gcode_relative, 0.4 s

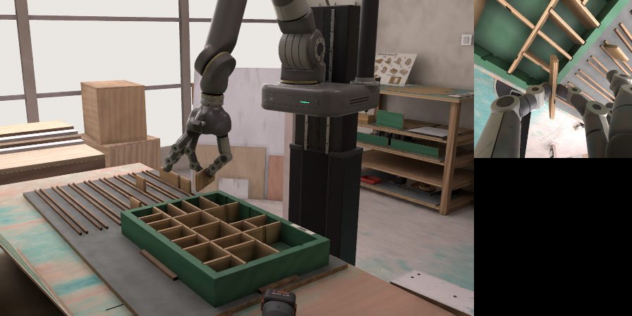R 469 -9 150, 4 -11 -99, 39 -91 12, 2, tips 0 -13 174, 30 96 176, 0 12 177, -30 108 170. Base. Camera 1335 907 502, -71 -66 -25, -68 73 0

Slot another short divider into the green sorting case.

G91 G1 X23.8 Y95.8 Z-1.1 A-0.2 B-0.3 C-25.8 S0.0
